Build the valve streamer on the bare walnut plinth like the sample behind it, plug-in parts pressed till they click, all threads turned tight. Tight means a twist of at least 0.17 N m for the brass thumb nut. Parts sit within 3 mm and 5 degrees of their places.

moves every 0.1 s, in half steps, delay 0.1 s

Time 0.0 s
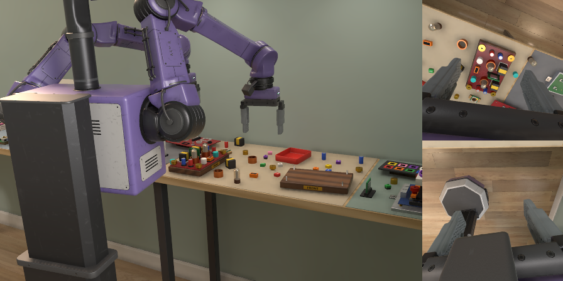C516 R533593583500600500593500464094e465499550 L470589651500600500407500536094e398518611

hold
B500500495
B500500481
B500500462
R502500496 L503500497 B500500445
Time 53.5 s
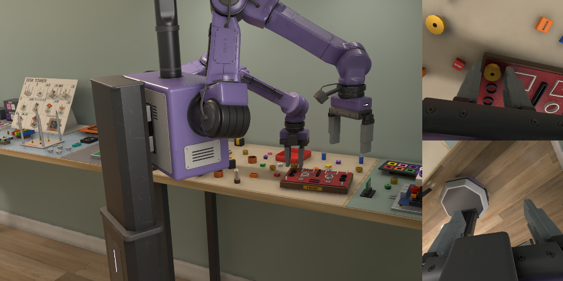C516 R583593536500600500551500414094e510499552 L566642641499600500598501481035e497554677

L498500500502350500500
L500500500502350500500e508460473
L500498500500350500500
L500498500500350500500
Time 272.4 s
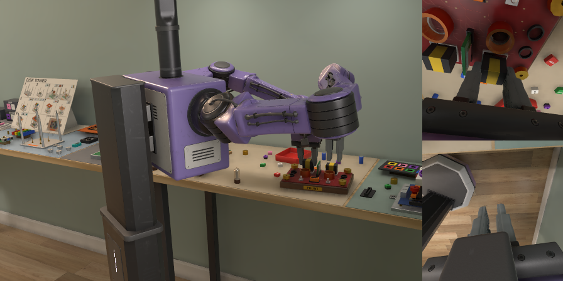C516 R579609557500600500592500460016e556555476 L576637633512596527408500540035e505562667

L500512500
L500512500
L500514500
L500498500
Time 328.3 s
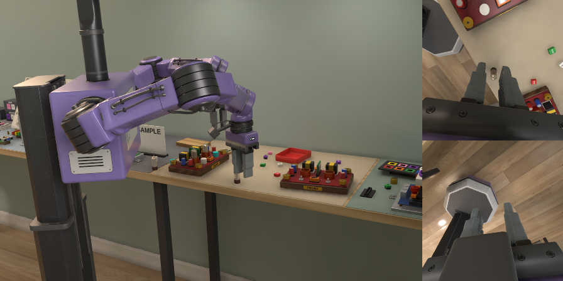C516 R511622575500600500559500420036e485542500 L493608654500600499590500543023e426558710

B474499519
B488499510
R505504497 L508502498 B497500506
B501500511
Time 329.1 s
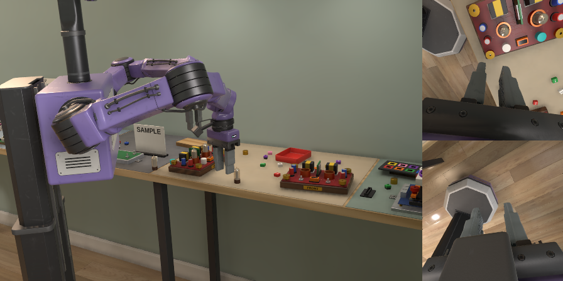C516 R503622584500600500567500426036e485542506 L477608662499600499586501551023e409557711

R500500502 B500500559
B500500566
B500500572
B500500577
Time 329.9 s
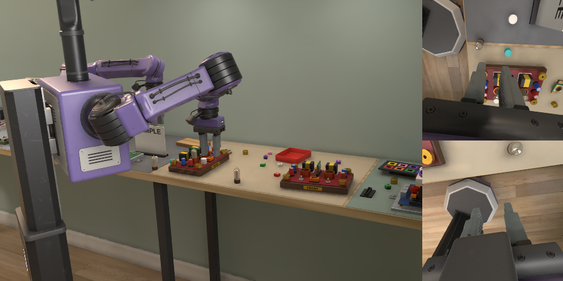C516 R490622629500600500591500458036e505542553 L435608689500600499558501581023e349558706

L498498499 B500500590
B500500589
B500500588
B500500585
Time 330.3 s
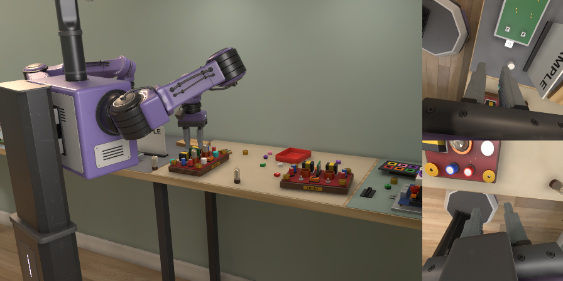C516 R474622651500600500598500482036e507542582 L406608697500600499537501593023e319558691

B500500580
B500500574
B500500568
B500500561
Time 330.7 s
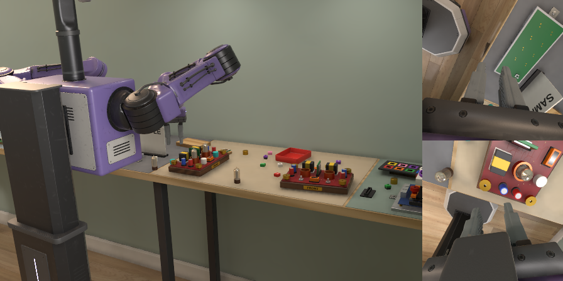C516 R455622667500600500600500504036e503542606 L379608697500600499516501599023e296558674

B500500554
R501500499 B500500545
L503500500 B500500536
B500500526
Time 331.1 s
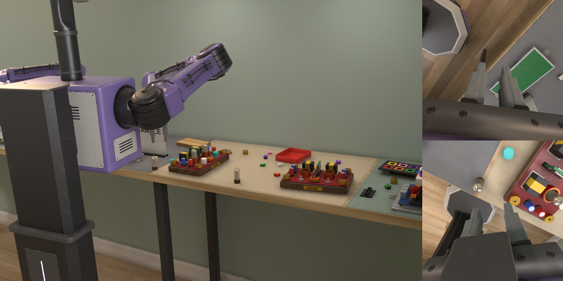C516 R441622676500600500598500518036e498542621 L362608694501600499501501600023e284558660

R503500497 B500500516
R504500499 L504500499
L503500500
hold
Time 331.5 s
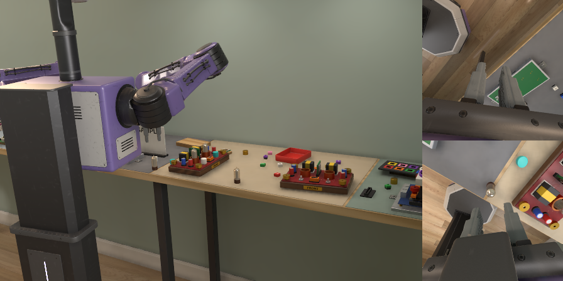C516 R438622677500600500598500522036e497542624 L358608693501600499497501600023e282557658

hold
hold
R500504500
R498526501
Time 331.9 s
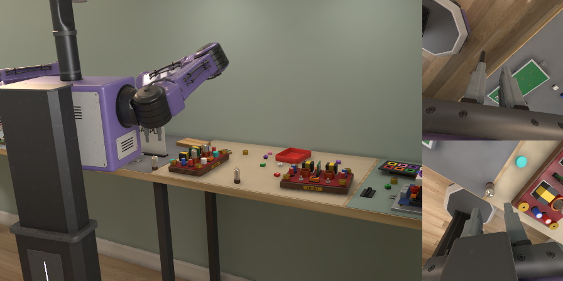C516 R438622677500600500598500522036e497542623 L358608693500600499498501600023e282557658

R497556503
R494588505e492546525
R491608505e491560528
R493606503
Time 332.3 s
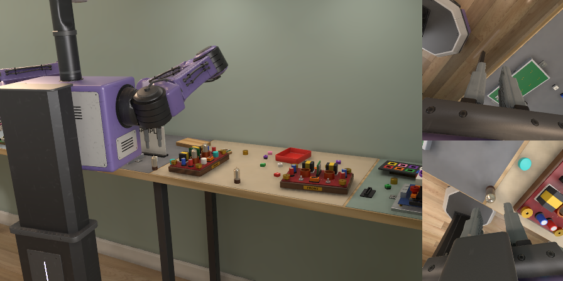C516 R437632678500600500598500522036e496547626 L358608693500600499498501600023e282557658

R494590502
R497558503
hold
hold
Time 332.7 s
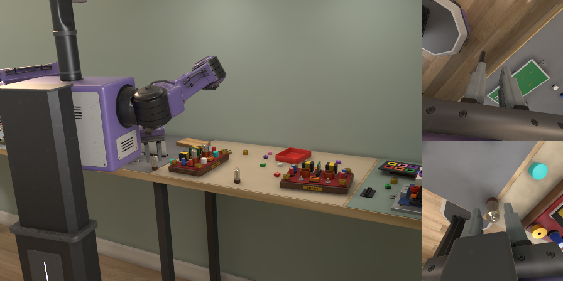C516 R437644678500600500598500522036e495553629 L358608693500600499498501600023e282557658

hold
hold
R500500500500500500464
hold
hold
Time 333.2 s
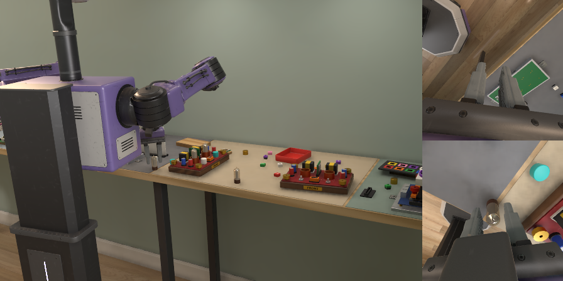C516 R437644678500600500598500522022e495554629 L358608693500600499498501600023e282557658

hold
R499496498
R499472498
R502442499
R509404498e515450475
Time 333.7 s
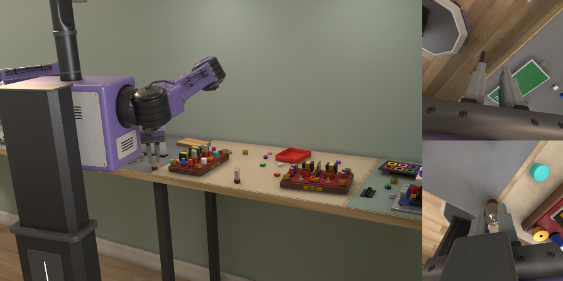C516 R437643678500600500598500522019e495552629 L358608693500600499498501600023e282557658

R521380491500502500500e525440461
R548376479e546442442
R576388467e562448424
R607418454498504501500e576466407
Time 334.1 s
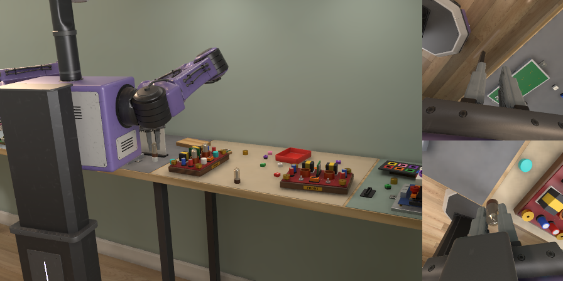C516 R440626677500600501598500521019e500543621 L358608693500600499498501600023e282557658

R626450446e585486395
R640476440497504500500e587504388
R646492438499504498500e583518383
R648498438499504498500e576528378
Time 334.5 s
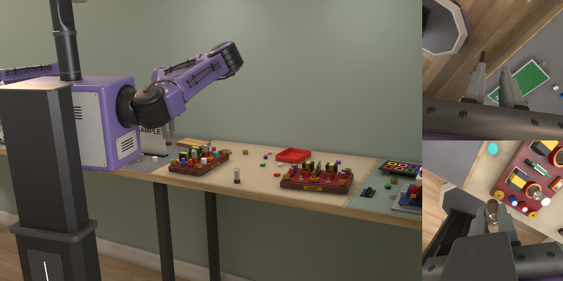C516 R458617670499600501598501519019e513542605 L358608693500600499498501600023e282557658

R648502438499504498500e567534376
R648504438499504498500e557538374
R647504437499504498500e545542378
R648504439499504498500e538550376
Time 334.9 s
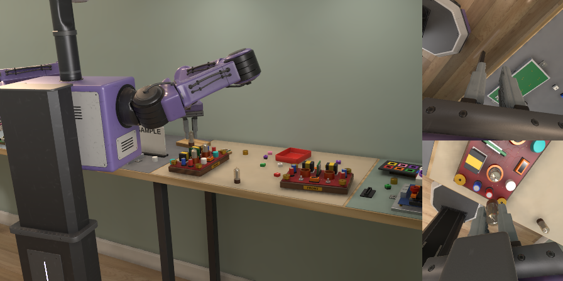C516 R480617661500600501599500517019e523547586 L358608693500600499498501600023e282557658

R649504436497504500500
R650504437497506500500
R650504437
R650506437499506498500
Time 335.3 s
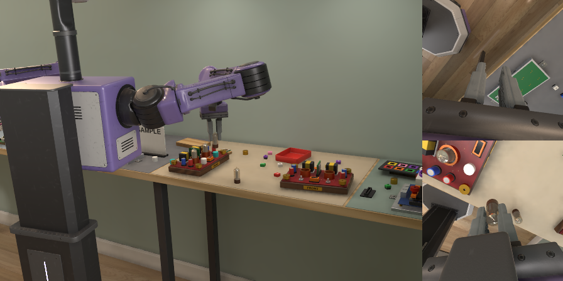C516 R502617652499600500599501515019e526555569 L358608693500600499498501600023e282557658

R650504437
R649506436499504498500
R649504436499504498500
R649506436499504498500
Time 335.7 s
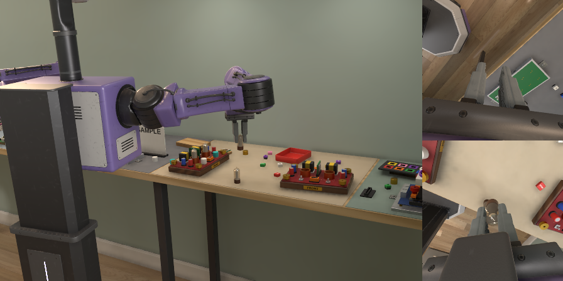C516 R524618643499600501599501513019e526562557 L358608693500600499498501600023e282557658

R650504437499504498500
R650504437499504498500
R650506437499506498500
R647510437
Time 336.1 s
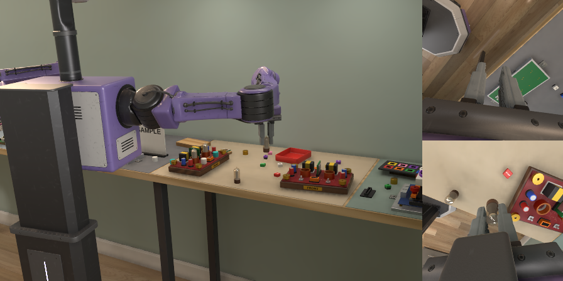C516 R546618634499600501599501511019e525566552 L358608693500600499498501600023e282557658

R641516439499504498500
R619530450499504498500
R591542460
R557538475
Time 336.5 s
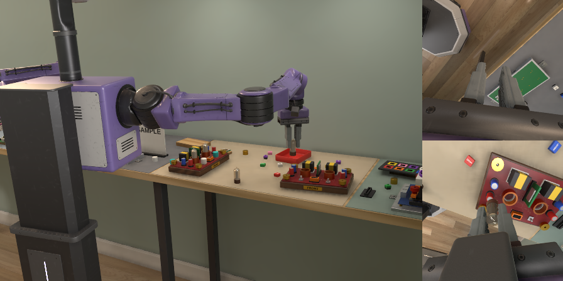C516 R566621625499600500600501508019e525566552 L358608693500600499498501600023e282557658

hold
hold
hold
hold
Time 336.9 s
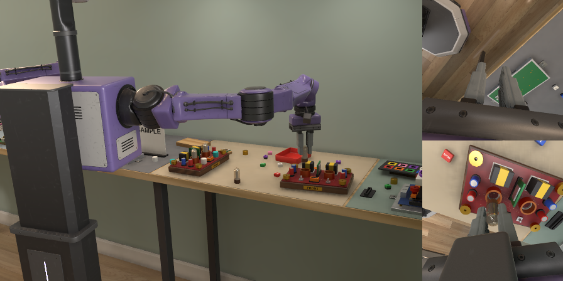C516 R571625623500600500600500508019e525566553 L358608693500600499498501600023e282557658

R503514497
R503526497
R503536497
R502534499
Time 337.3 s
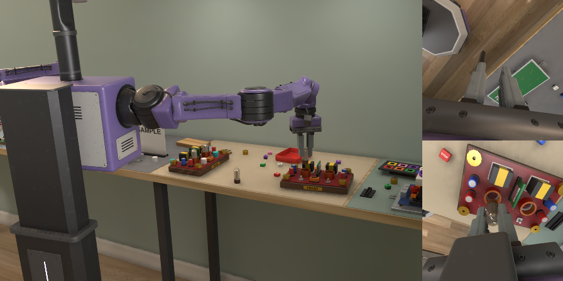C516 R572628623500600500600500508019e525566553 L358608693500600499498501600023e282557658

R500524497
hold
R499506498
hold
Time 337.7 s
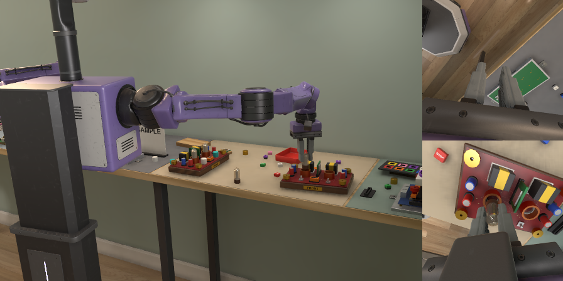C516 R572631622500600500600500508019e525566553 L358608693500600499498501600023e282557658

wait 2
R500500500
R500504500
R501508502
R501512502
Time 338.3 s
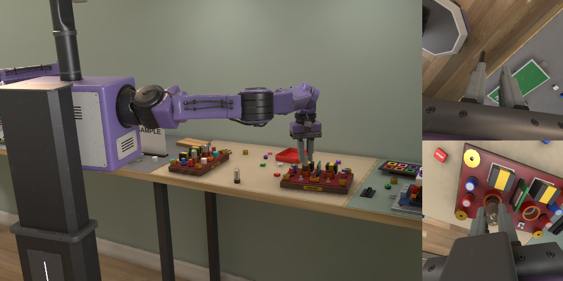C516 R572631622500600500600500508019e525566553 L358608693500600499498501600023e282557658

R501512502
R500514500
R500514500
R499514498
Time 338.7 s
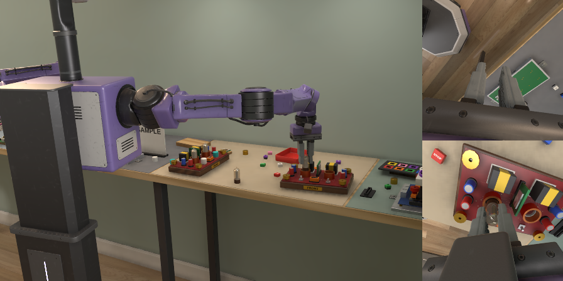C516 R572633623500600500600500508019e525566554 L358608693500600499498501600023e282557658

R498514501
R498514501
R498514501
R500514500
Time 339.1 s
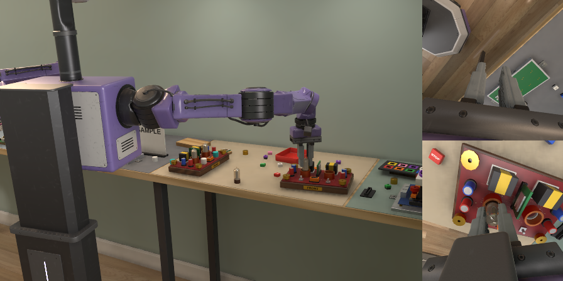C516 R572635623500600500600500508019e525566554 L358608693500600499498501600023e282557658

R500514500
R500514500
R500514500
R500518500
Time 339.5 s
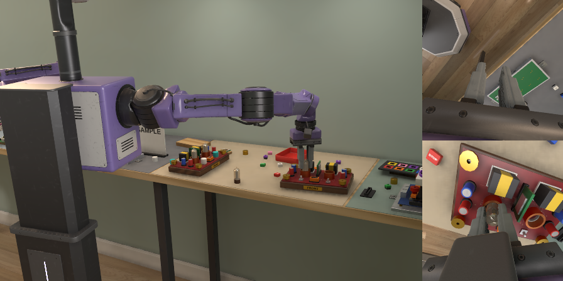C516 R572637623500600500600500508019e526566555 L358608693500600499498501600023e282557658

R500522500
R500528500
R502532499
R504504502
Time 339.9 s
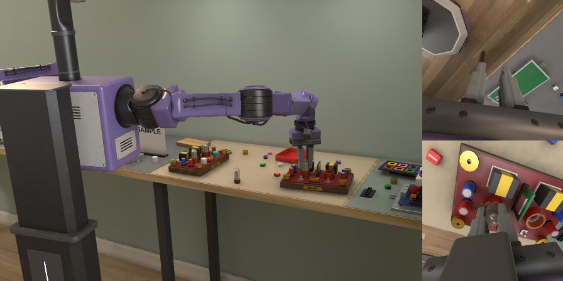C516 R572637623501600500600499508019e526566555 L358608693501600499498501600023e282557658

R501502502
hold
R501502502
hold
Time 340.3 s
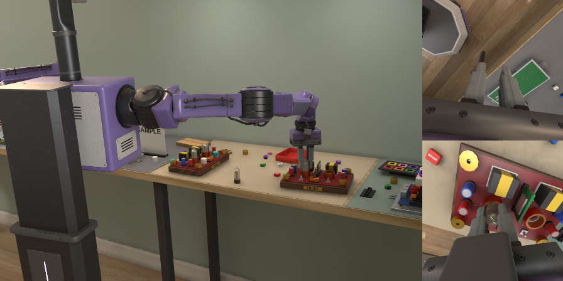C516 R572637623500600500600500508019e526566555 L358608693500600499498501600023e282557658

hold
R500500500
R500498500
R500496500
hold
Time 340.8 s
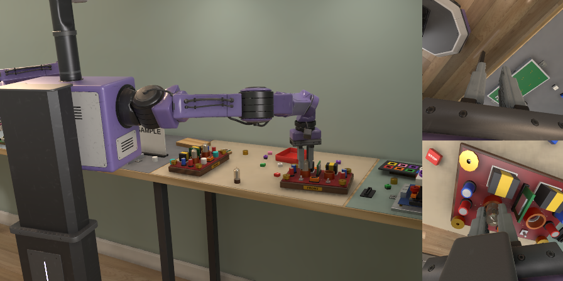C516 R572637623500600500600500508019e526566554 L358608693500600499498501600023e282557658

hold
hold
R500500500
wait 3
R500500500500500500516
hold
hold
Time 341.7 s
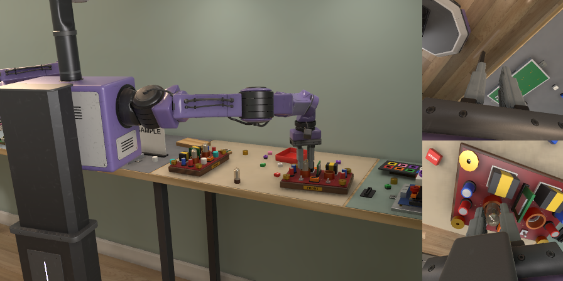C516 R572637623500600500600500508035e526566554 L358608693500600499498501600023e282557658

hold
R499498498
R499476498
R500448500
R496412501
R488386502
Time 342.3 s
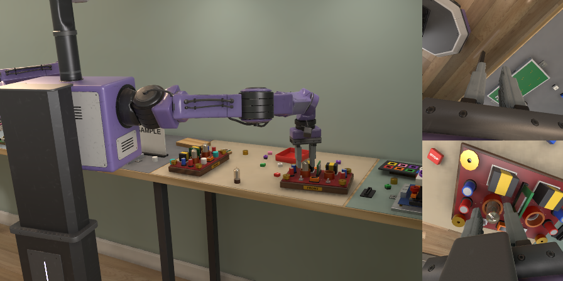C516 R572633623500600500600500508035e525566553 L358608693500600499498501600023e282557658

R458392506498502501500
R419418512498504501500
R385460517
R364494520500506500500
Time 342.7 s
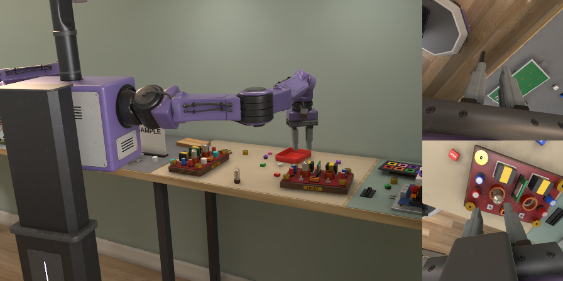C516 R565618624500600500600500507035e524567550 L358608693500600499498501600023e282557658

R356520522500506500500
R353532522500508500500
R351540523500508503500
R351542523500508503500
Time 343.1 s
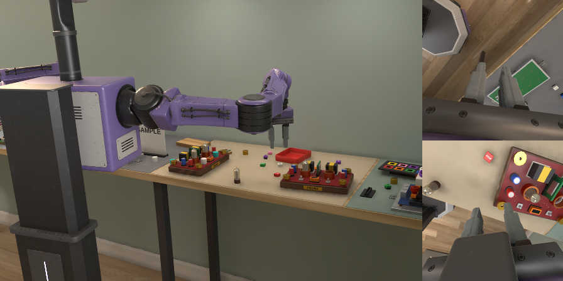C516 R544620627501600500600499504035e523571546 L358608693500600499498501600023e282557658

R353544522500506503500
R360544521500506503500
R382544516
R408544513500504503500
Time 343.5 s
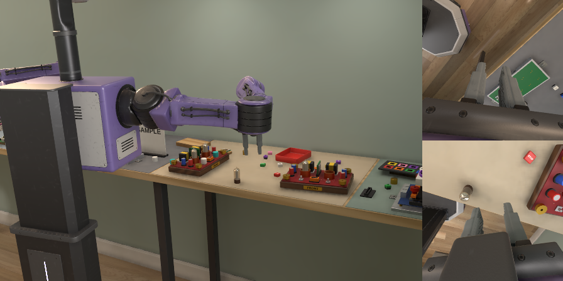C516 R523626631500600500600500500035e524570547 L358608693500600499498501600023e282557658

R441536507
hold
hold
hold
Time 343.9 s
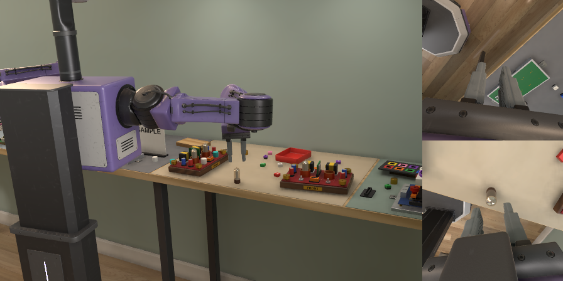C516 R514631632500600500600500498035e524569549 L358608693500600499498501600023e282557658

hold
hold
R500528503
R500554503
R501574504502500499500
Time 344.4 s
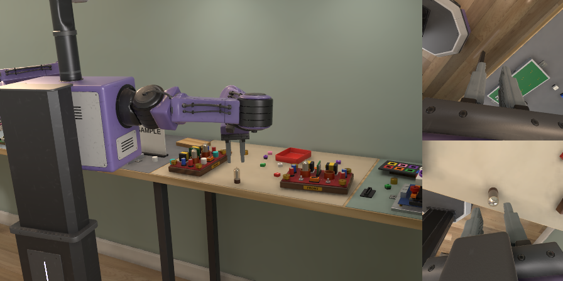C516 R514633632499600500600501499035e524569550 L358608693500600499498501600023e282557658

R503574503
R501554502
hold
hold
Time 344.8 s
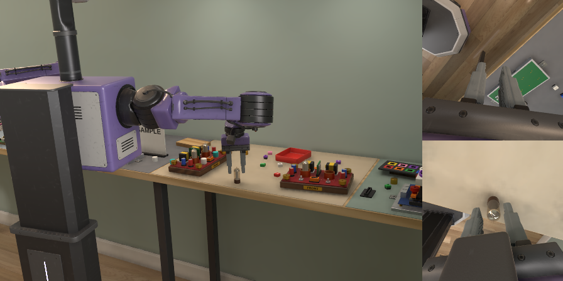C516 R514643632500600500600500499035e525568552 L358608693500600499498501600023e282557658

R500504500
hold
hold
hold
R500500500500500500465
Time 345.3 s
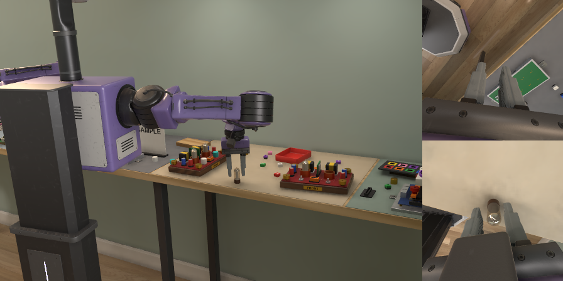C516 R514644632500600500600500499035e525568552 L358608693500600499498501600023e282557658

hold
hold
hold
R500494500
R500472500
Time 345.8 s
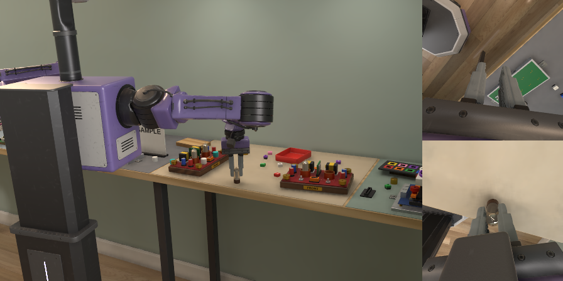C516 R514644632500600500600500499019e525568552 L358608693500600499498501600023e282557658

R507444499500502500500
R531418493
R558404486500504500500
R592408477500506500500
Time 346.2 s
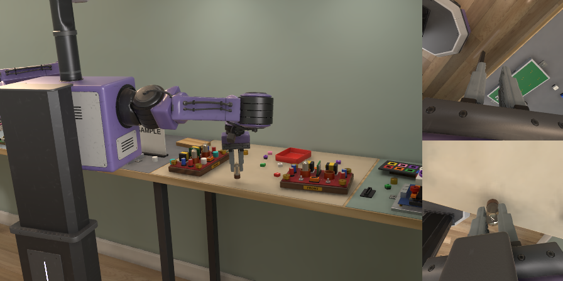C516 R516636632500600501600500498019e524570548 L358608693500600499498501600023e282557658

R617422472
R636440467497506500500
R644452465497508500500
R646460464499508498500
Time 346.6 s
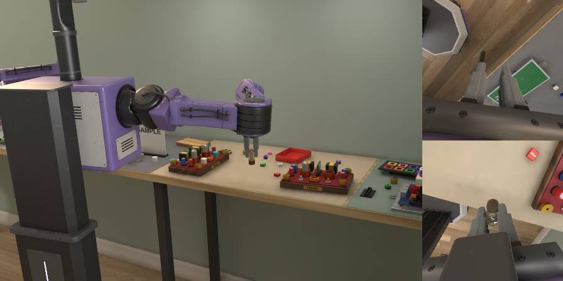C516 R532625628500600501600500495019e522572544 L358608693500600499498501600023e282557658

R649460464499508498500
R649462464499508498500
R649462464499508498500
R649464464499508498500
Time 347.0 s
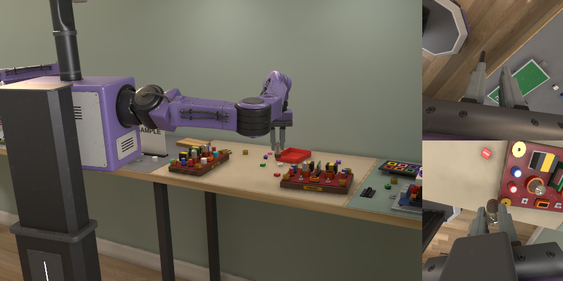C516 R554619623499600500600501491019e523571546 L358608693500600499498501600023e282557658

R650468466500508497500
R649484464500508497500
R643508466500508497500
R617546472
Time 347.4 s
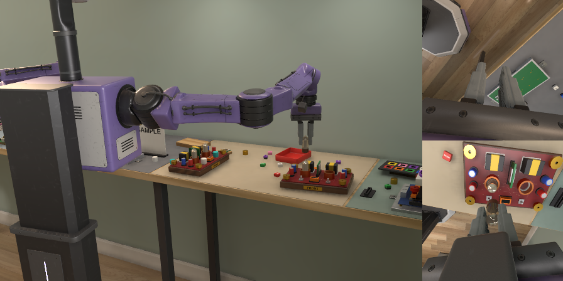C516 R576615618499600500599501487019e525564553 L358608693500600499498501600023e282557658

R584580480
R551592490500502497500
R526586494
R510558497
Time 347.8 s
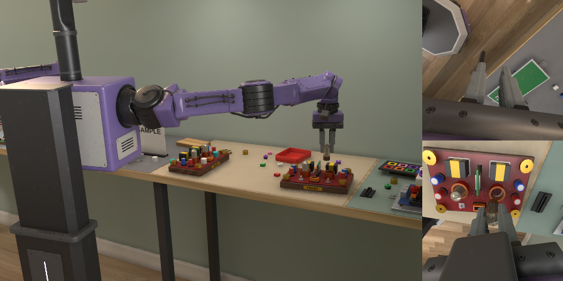C516 R589625615499600500599501485019e526562560 L358608693500600499498501600023e282557658

R504532499
hold
hold
R500502500
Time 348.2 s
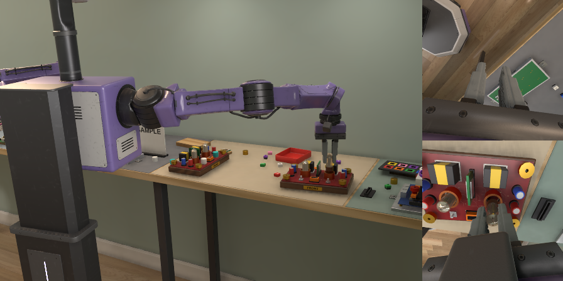C516 R590631614500600500599500484019e527563561 L358608693500600499498501600023e282557658

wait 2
R500502500
R500506500
R500508500
R500512500
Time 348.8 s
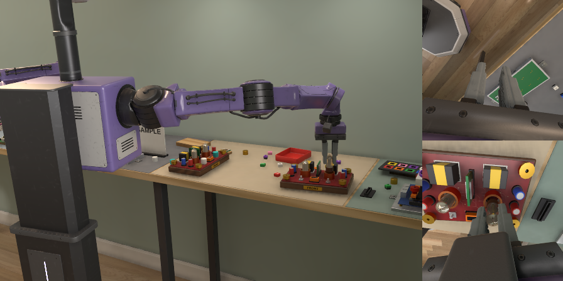C516 R590631614500600500599500484019e527563561 L358608693500600499498501600023e282557658

R500514500
R500514500
R500514500
R500514500
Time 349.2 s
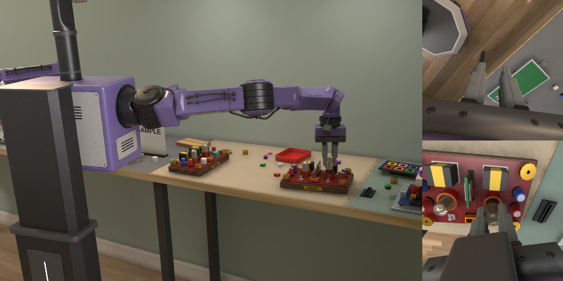C516 R590633615500600500599500484019e527563562 L358608693500600499498501600023e282557658

R499514498
R499514498
R500514500
R500514500
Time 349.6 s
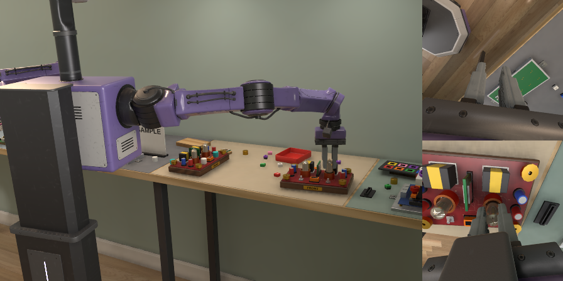C516 R590635614500600500599500484019e527563562 L358608693500600499498501600023e282557658

R500514500
R500516500
R500516500
R500520500
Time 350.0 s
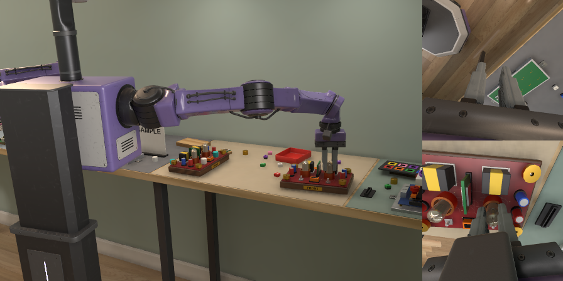C516 R590637614500600500599500484019e527563563 L358608693500600499498501600023e282557658

R500524500
R500530500
R504504502500500500500
R503504500
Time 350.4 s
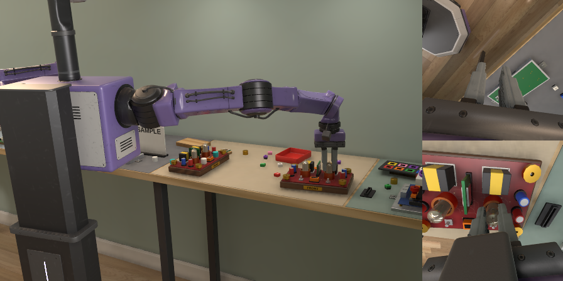C516 R590637614501600500599499484019e527563563 L358608693501600499498501600023e282557658

hold
R501502502500500500500
hold
hold
